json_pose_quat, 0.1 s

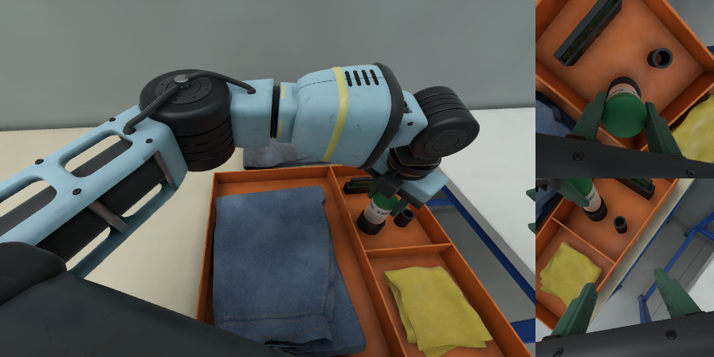R 492 -339 183, 16 39 -91, 93 -37 0, 70. L 517 -143 98, 14 -10 -98, -63 -78 -1, 44. Base. Head 16 48. Camera 200 22 459, 64 19 -74, 28 -96 0
{"right": {"position": [0.492, -0.339, 0.183], "rotation": [0.120, -0.806, -0.550, -0.181], "gripper": 0.070}, "left": {"position": [0.517, -0.143, 0.098], "rotation": [0.026, 0.940, -0.330, 0.084], "gripper": 0.044}, "base": [0.000, 0.000, 0.000], "head": [0.281, 0.839]}

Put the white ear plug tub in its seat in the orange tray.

{"right": {"position": [0.492, -0.338, 0.184], "rotation": [0.121, -0.806, -0.550, -0.181]}, "left": {"position": [0.517, -0.143, 0.093], "gripper": 0.039}, "head": [0.278, 0.839]}
